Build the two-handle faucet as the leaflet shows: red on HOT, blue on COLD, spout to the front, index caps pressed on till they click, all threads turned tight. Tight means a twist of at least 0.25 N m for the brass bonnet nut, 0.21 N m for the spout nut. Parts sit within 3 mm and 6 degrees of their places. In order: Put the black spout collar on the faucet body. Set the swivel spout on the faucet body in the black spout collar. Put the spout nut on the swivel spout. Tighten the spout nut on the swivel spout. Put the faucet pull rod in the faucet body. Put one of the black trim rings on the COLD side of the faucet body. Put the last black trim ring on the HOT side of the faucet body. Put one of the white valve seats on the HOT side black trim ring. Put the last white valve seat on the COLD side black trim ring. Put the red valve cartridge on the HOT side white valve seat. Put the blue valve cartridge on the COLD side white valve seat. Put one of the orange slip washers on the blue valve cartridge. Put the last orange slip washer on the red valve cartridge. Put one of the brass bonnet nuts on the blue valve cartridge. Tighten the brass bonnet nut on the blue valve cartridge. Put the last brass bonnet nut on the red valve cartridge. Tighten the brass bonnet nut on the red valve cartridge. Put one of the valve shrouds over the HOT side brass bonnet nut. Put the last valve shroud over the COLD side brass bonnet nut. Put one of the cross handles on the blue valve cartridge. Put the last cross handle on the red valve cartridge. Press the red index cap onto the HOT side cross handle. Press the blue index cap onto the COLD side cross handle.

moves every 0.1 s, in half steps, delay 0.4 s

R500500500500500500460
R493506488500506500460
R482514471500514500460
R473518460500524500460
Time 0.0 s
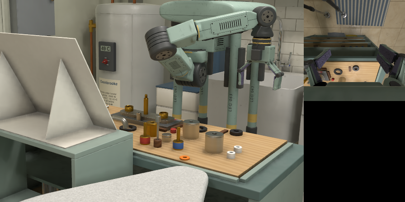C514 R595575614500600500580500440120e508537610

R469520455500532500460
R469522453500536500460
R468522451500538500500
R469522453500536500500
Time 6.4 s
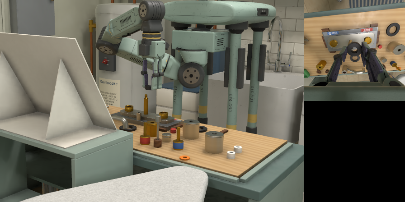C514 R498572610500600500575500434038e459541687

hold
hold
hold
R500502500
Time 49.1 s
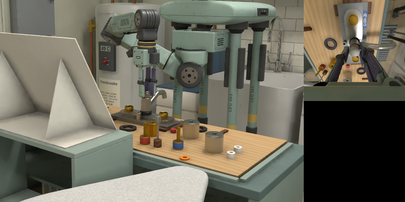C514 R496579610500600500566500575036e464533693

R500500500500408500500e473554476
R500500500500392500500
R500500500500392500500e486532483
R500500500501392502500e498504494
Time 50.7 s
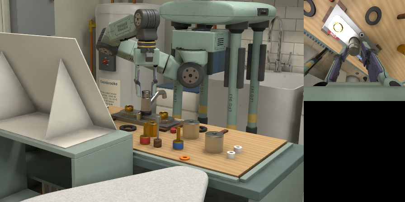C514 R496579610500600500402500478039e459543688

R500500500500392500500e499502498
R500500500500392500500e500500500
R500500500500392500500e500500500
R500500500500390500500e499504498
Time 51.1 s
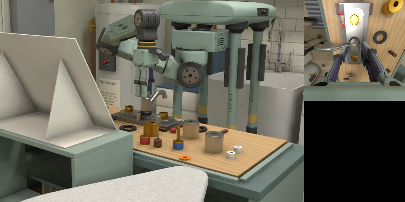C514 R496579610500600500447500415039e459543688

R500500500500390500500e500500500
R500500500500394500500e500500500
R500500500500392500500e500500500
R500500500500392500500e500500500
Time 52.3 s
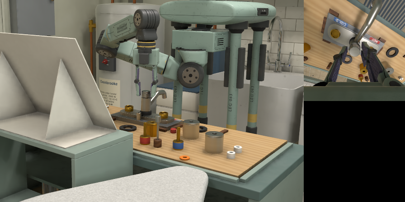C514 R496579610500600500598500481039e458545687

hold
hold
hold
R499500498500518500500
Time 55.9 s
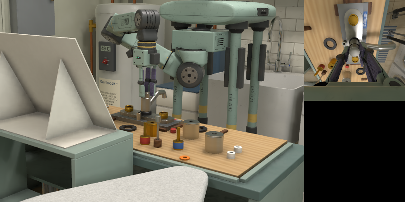C514 R496579610500600500565500576028e464531693

hold
hold
R500500500500484500500
R500500500500444500500
R500500500500410500500e471556477
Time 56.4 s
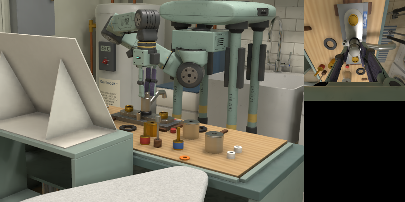C514 R496579610500600500565500576036e464531694

R500502500500398500500
R500502500502396499500e482540481
R500500500500394500500e491522489
R500498500500396500500e499504498
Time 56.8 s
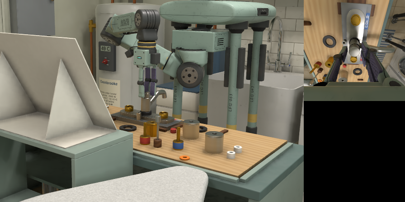C514 R496579610500600500541500591039e461538691

R500500500500394500500e503494503
R500500500500394500500e500500497
R500500500500394500500e500500500
R500500500500394500500e497506497
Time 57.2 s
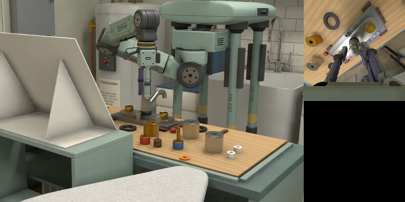C514 R496579610500600500475500597039e458544688

R500500500500396500500e499504498
R500500500500396500500e503494503
R500500500500396500500e500498500
R500500500500394500500e499502498
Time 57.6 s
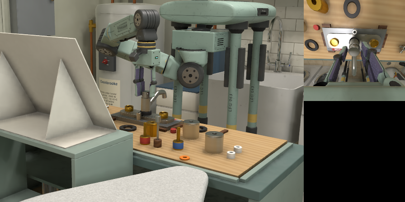C514 R496579610500600500409500542039e458544688

R500502500500394500500e501496504
R500500500500394500500e500500500
R500498500500396500500e499502498
R500500500500394500500e503494503
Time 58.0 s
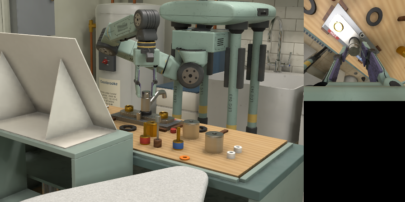C514 R496579610500600500403500475039e458543688

R500500500500394500500e500500503
R500500500500392500500e498502501
R500500500500394500500e497504500
R500500500500396500500e498502501
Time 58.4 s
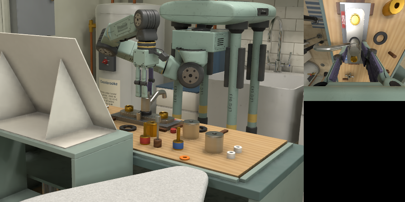C514 R496579610500600500449500414039e458544688

R500500500500396500500e501498502
R500500500500412500500
R500500500500452500500
hold
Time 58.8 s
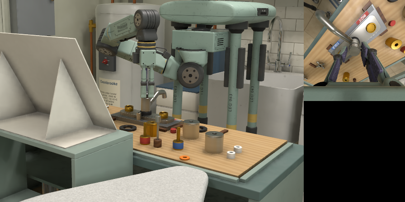C514 R496579610500600500526500404039e458544688

R500500500
hold
R500500500500500500479
hold
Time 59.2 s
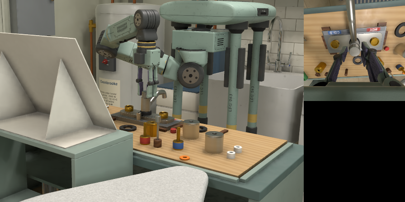C514 R496579610500600500576500435039e458546687

hold
hold
hold
hold
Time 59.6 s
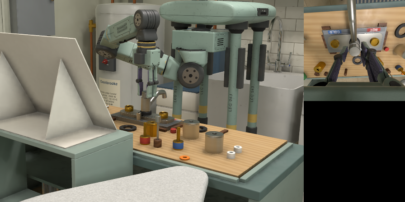C514 R496579610500600500576500435034e458546687

R498500501500518500500
R498500501500560500500e515462519
R498500501501594502500
R498500501501610502500
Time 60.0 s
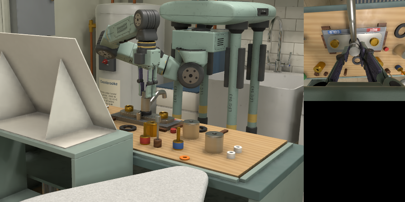C514 R496579610500600500576500435028e458546687

R498500501501614502500e519460518
R498500501501612502500e507486505
R498500501500612500500e503496500
R498500501500612500500e503496500
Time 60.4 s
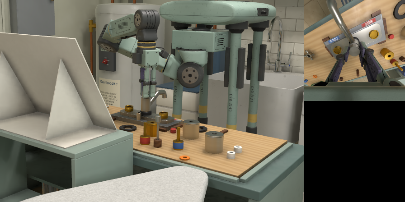C514 R496579610500600500537500407028e460540690

R498500501500614500500e499502498
R498500501500612500500e497504497
R498500501500614500500e502500499
R498500501502612499500e502500499
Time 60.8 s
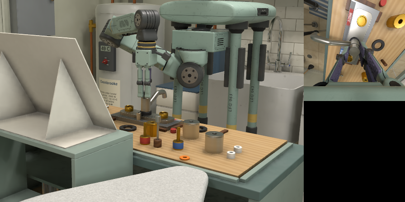C514 R496579610500600500447500415028e463535693

R498500501502612499500e497504497
R498500501500612500500e497504497
R498500501500612500500e503494503
R498500501502614499500e503496503
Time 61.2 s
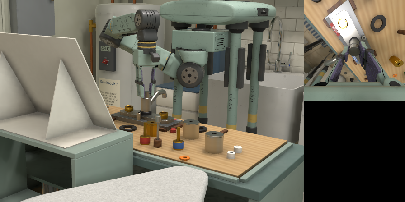C514 R496579610500600500404500471028e462535692

R498500501502612499500e500500500
R498500501500610500500e501500502
R498500501500604500500e498504501
R498500501500586500500e497506500
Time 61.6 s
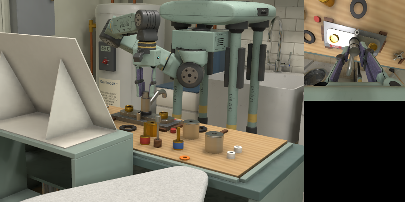C514 R496579610500600500420500560028e463534692

R498500501500566500500e493512498
R498500501500546500500
R498500501500534500500
R498500501500528500500
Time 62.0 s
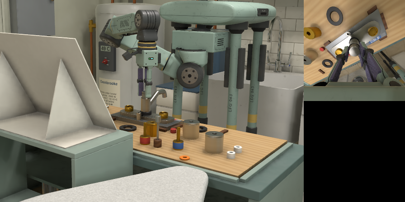C514 R496579610500600500475500597028e463535692

R498500501500524500500e501498504
R498500501500524500500e490516498
R498500501499524498500e489520496
R498500501499524498500
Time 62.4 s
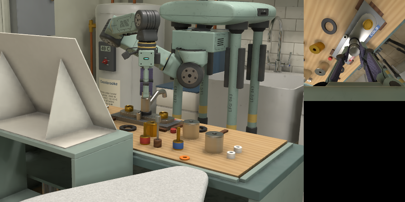C514 R496579610500600500507500600028e463534692

R498500501500524500500
R498500501498522501500
R498500501498518501500
hold
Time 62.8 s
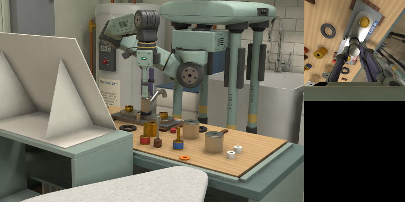C514 R496579610500600500525500597028e462536692

hold
R498500501500502500511
hold
hold
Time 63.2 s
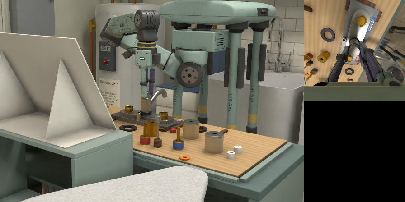C514 R496579610500600500535500594028e463534692

hold
hold
hold
R502476499e500498497
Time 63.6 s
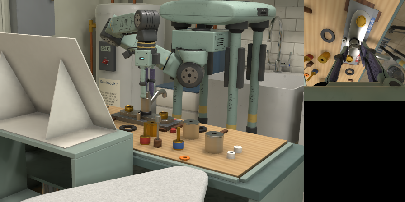C514 R496579610500600500536500593039e463533693

R502452493500500500493
R503450469500494500500
R508460442500486500500
R512482419500482500500
R512498403500480500500e498516396
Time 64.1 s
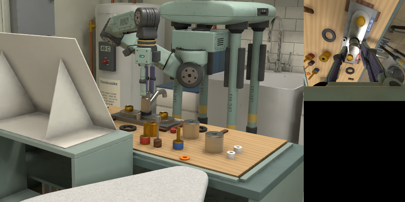C514 R496576610500600500536500593039e463533692

R512508397498478501500e497536384
R513512395498478501500e507530391
R514510399498478501500
R512508397498478501500
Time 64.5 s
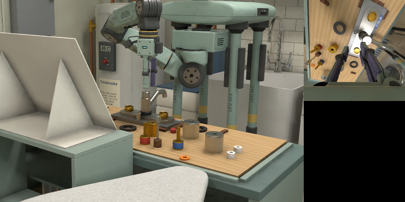C514 R498569594500600501525499597032e465531675

R512508397497478500500
R513510395497478500500
R512510400498480501500
R512510403497480503500
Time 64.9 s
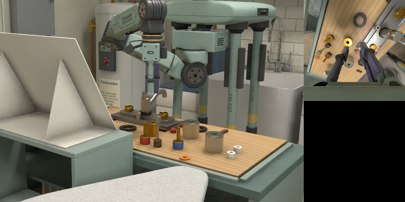C514 R501571572500600501509499600032e469535652

R510512420496484501500
R506512444497490500500
R502508470
hold
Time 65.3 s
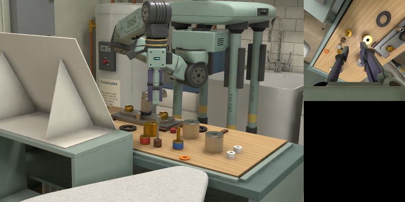C514 R503572553500600502495498600032e476537637

hold
R500500500498500501500
hold
hold
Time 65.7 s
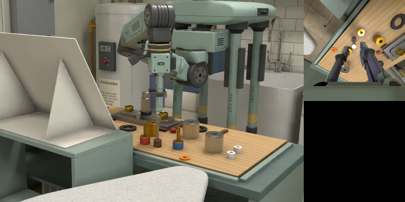C514 R505574543501600501489499599032e484539626

hold
R500518497
R500536497
R500540497
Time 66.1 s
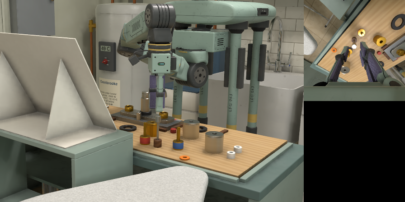C514 R505574543500600500489500599032e484539627

R500534500
R500520500
hold
hold
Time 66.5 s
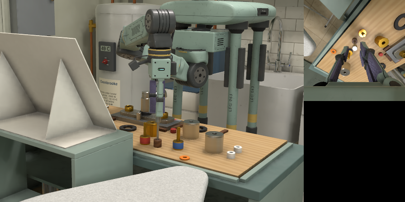C514 R505580542500600500489500599032e482541627

R500498500500500500476
hold
hold
hold
